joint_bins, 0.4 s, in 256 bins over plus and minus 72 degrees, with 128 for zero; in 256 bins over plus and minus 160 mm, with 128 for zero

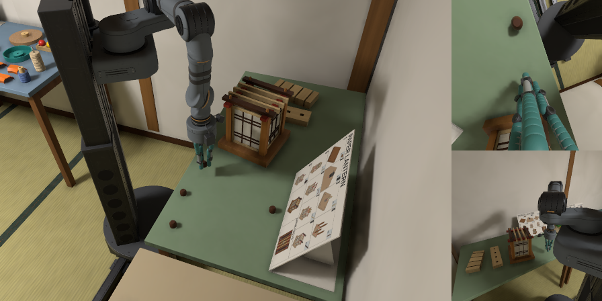R joints -24 102 75 113 0 -10 32, 266 -220 57, 1 0 -100, -96 27 -1, 21. Torso joints 910. Base. Camera 115 -1142 999, 18 70 -69, 97 -24 0

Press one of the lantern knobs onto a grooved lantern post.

134 106 92 153 124 140 142 2 128 128 128 128
